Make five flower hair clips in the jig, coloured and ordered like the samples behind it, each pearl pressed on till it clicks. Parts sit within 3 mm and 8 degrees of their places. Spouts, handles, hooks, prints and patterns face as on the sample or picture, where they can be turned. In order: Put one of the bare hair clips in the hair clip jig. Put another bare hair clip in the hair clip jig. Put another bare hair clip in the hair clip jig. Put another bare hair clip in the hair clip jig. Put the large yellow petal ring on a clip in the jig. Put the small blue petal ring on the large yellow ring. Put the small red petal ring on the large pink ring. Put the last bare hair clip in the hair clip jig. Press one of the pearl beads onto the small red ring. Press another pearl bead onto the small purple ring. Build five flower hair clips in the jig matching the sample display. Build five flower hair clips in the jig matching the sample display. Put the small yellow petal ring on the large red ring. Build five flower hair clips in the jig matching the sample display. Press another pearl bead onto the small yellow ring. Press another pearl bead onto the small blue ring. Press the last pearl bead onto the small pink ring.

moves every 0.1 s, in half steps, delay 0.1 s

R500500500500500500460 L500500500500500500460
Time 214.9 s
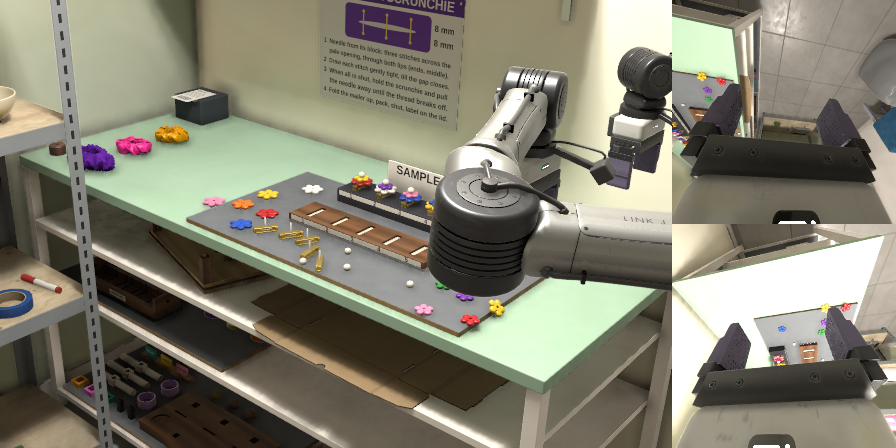C524 R623637613500600500433500426094e703602627 L557624530500600500433500426094e530590454

R499504491500500500460 L502508496500506500460
R498510475500500500460 L506520491500514500460
R498522447500500500460 L509532485500524500500
R496534422500502500460 L513542480500530500500
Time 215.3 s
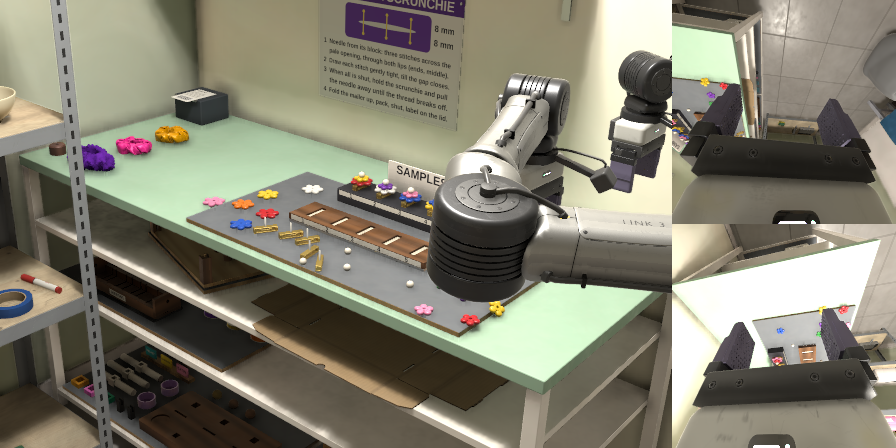C524 R623639607500600500433500426075e702603627 L559628528500600500426500433087e529592453

R494540404500502500460 L514546477500534500460
R496542399500500500460 L514548477500534500460
R496542399500500500465 L514548477500534500460
R494540400 L515546479500534500461
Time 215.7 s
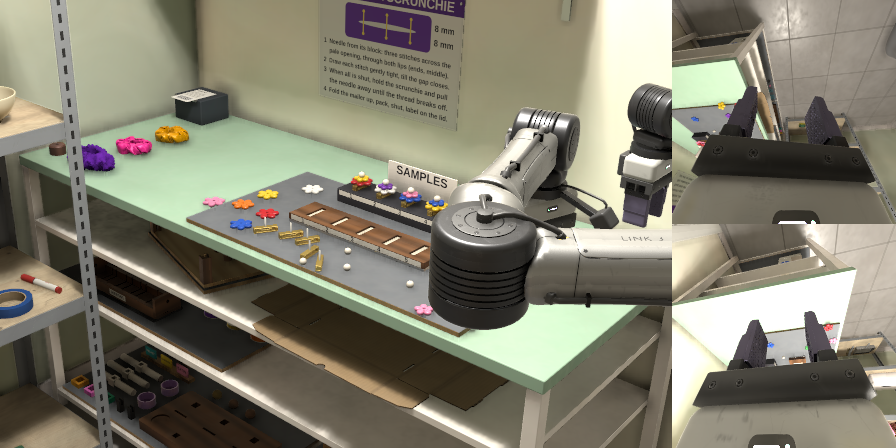C524 R622648586500600501432501426039e693610626 L562639523500600500411500455051e529598449

R493540398497502499500 L513546480500534500500
R495542397e433534480 L512546478500534500500
R496542399500502500500e429534476 L514546477500534500500
R496542399 L515548479500534500500
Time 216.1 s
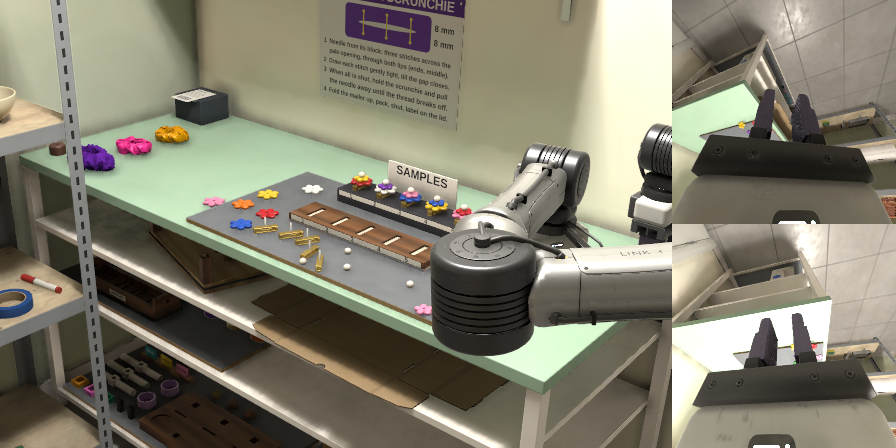C524 R621656566500600500431500427022e682615623 L564647519500600500403500476021e530602446

R494542400 L514548477500534500500
R494542400 L514546477500534500500
R496542399 L515546479500536500500e502516485
R495540402498502501500 L515546479500534500500e504512491
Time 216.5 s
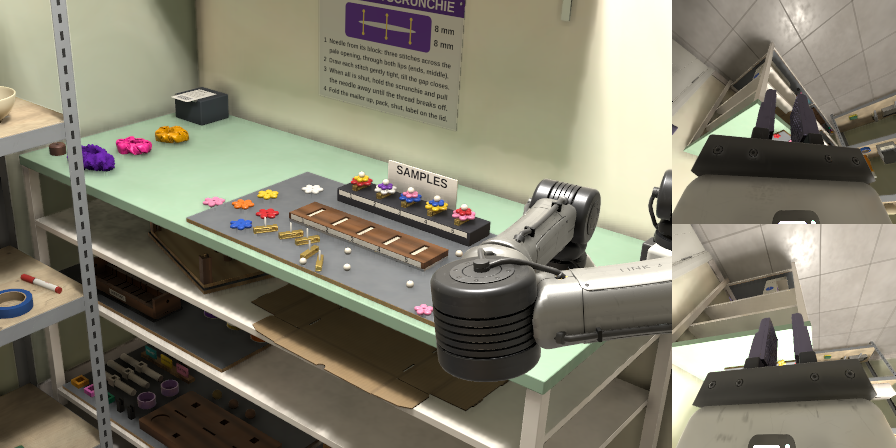C524 R620666544500600500431500428022e665625614 L568658514500600500400500503021e530607442

R495532421 L512546478500534500500
R498522444 L514548477500534500500
R498512471 L514542482500530500500
L510534486500526500500
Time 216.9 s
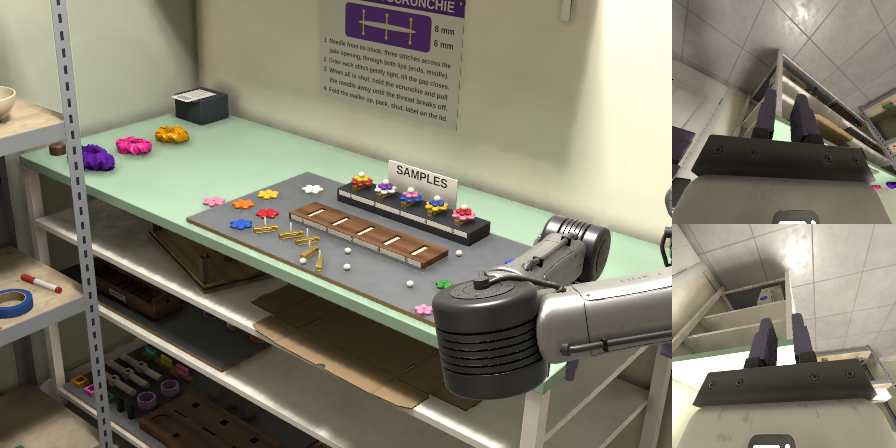C524 R619672528500600500430500428022e652635602 L571669509500600500405500531021e531612439

R500500500 L506522491500516500500
L502508496500506500500
hold
L500500500
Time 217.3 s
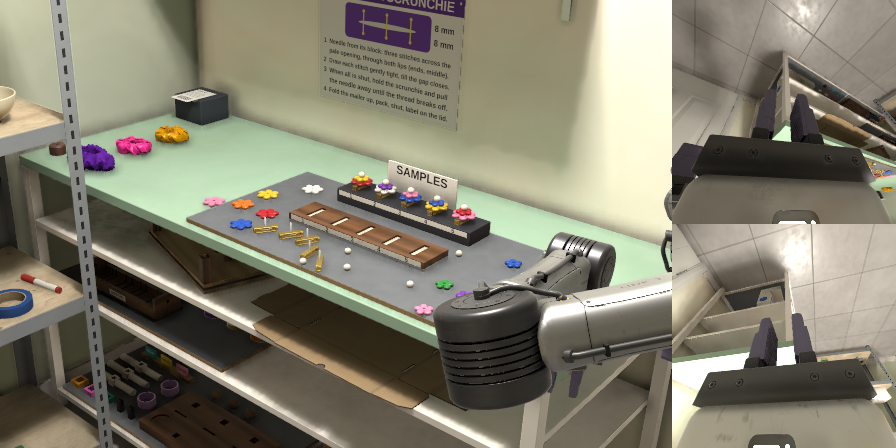C524 R619672528500600500430500428022e652635602 L572672508500600500408500538021e531613438

hold
B501500499
B505500497
B510500493
B516500489
B521500486
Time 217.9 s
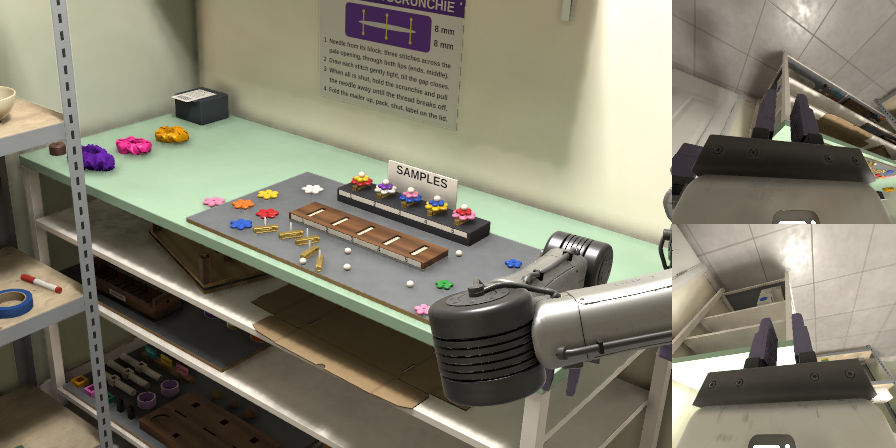C524 R618672529500600500430500429022e652635604 L571672510500600500408500539021e529613441

B526501483
B531501480
B536501477
B540503474
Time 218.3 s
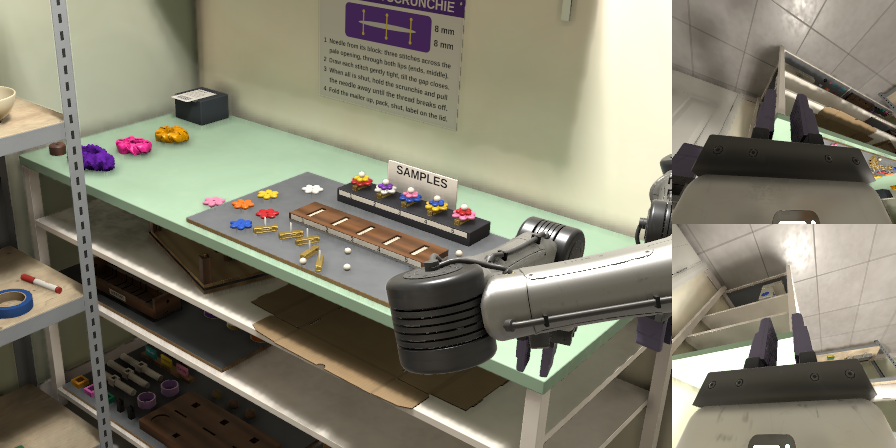C524 R611672541500600500426500433022e649635615 L563672525500600500410500544021e515613461

B545504471
B549504469
B553506467
B556509465
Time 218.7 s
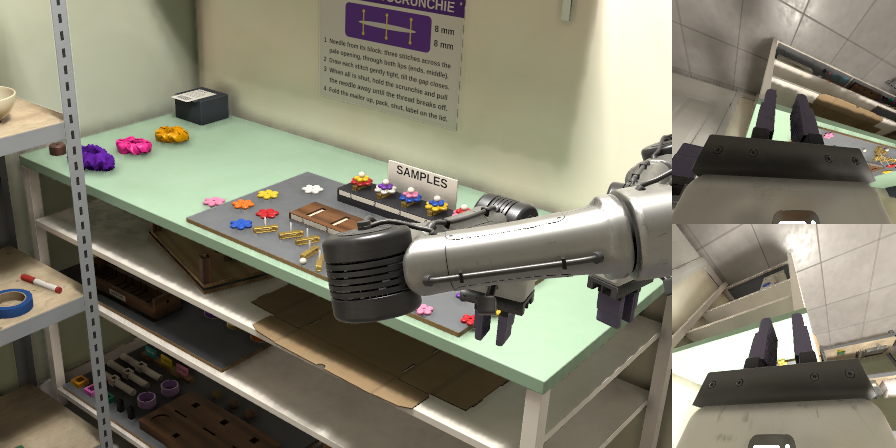C524 R600672559500600500420500440022e644635629 L551672547500600500415500552021e497613489

B560511462
B563513461
B565515459
B566517458
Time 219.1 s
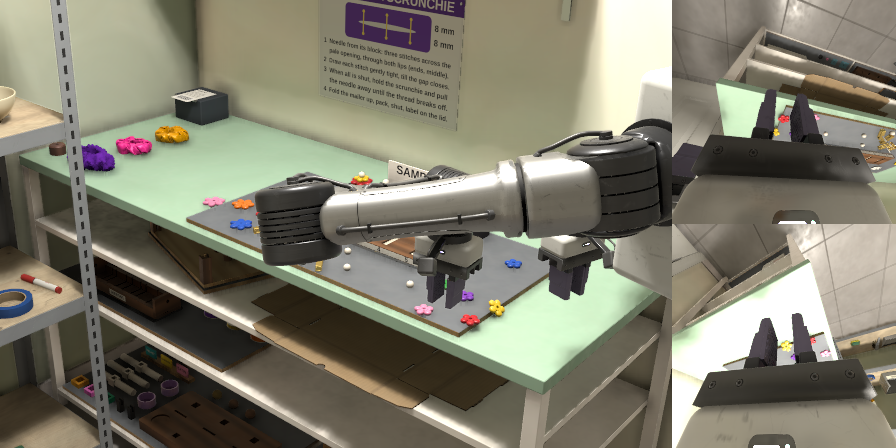C524 R586672582500600500413500450022e638635647 L536672576500600500421500562021e475613525

B568521457
B568524457
B568525456
B567527456
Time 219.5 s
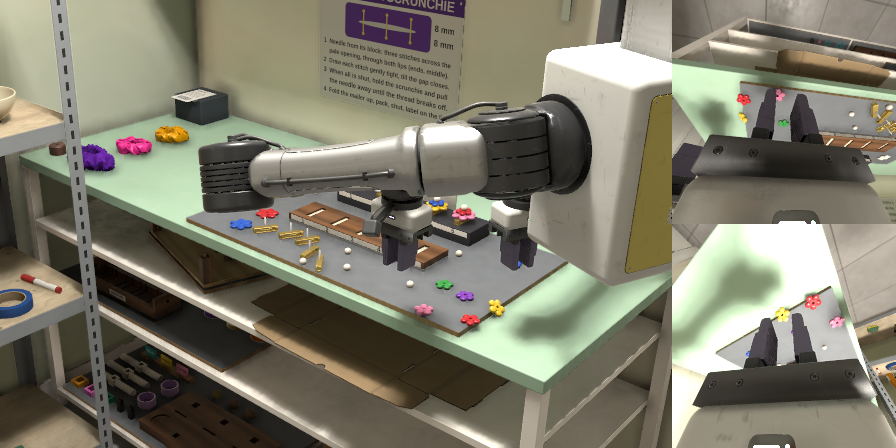C524 R571672607500600500407499462022e630635665 L520672608500600500430500572021e452613566

B566530456
B564532457
B562534458
B559535459
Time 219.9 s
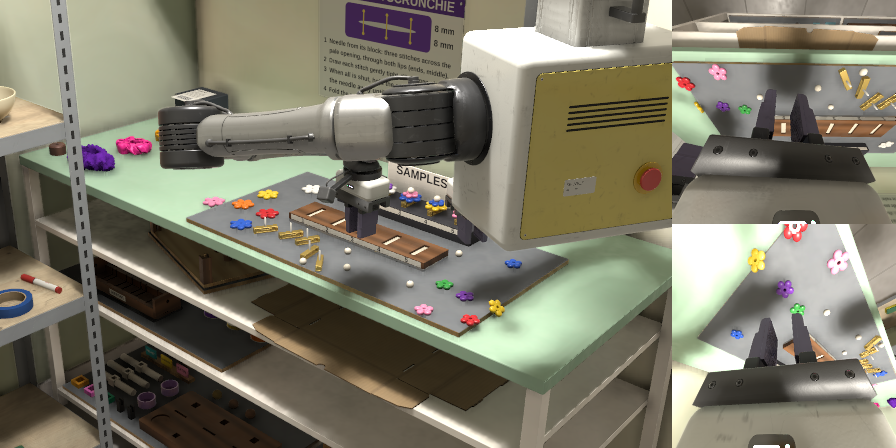C524 R555672633500600500403500475022e621635681 L505672640500600500441500581021e432613607

B556535460
B553535461
B549535462
B545535464
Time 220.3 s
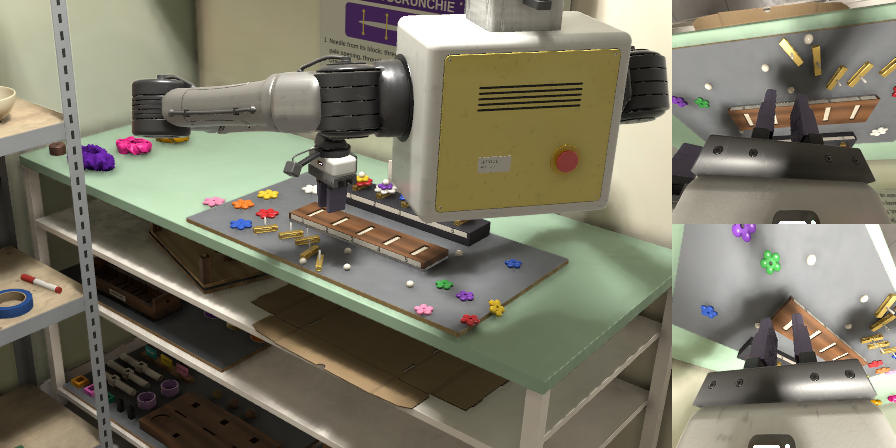C524 R544672652500600500401500486022e615635691 L495672665500600500450500586021e420613634

B541534467
B537532469
B533529472
B529527475
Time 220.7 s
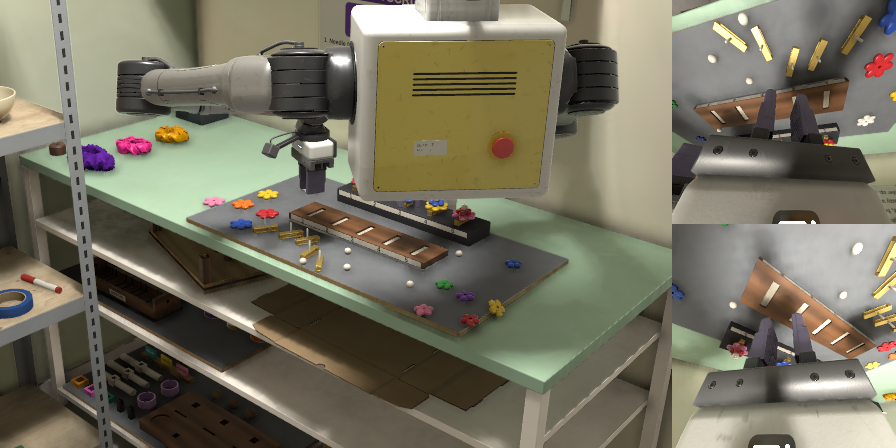C524 R533672669500600500400500496022e608635700 L485672687500600500459500591021e408613664

B525525478
B521522480
B517518483
B514515487
